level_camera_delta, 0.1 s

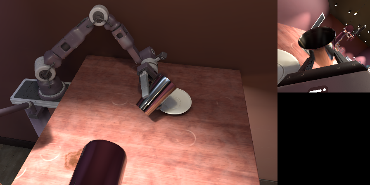R 40 620 601, 3 8 -100, -59 -81 -8, 71. Camera 722, -1 70 72, 100 1 0

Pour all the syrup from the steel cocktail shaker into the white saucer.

R503498499495498509490
